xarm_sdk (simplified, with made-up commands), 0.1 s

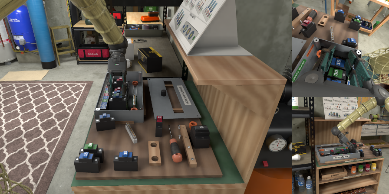R 709 -88 121, -29 -65 -70, -91 41 0, 41. Camera 470 -846 558, 38 77 -50, 90 -44 1
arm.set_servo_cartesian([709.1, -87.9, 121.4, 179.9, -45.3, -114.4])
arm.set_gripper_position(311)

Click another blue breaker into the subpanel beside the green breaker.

arm.set_servo_cartesian([709.0, -87.9, 126.2, 179.9, -45.3, -114.4])
arm.set_gripper_position(229)
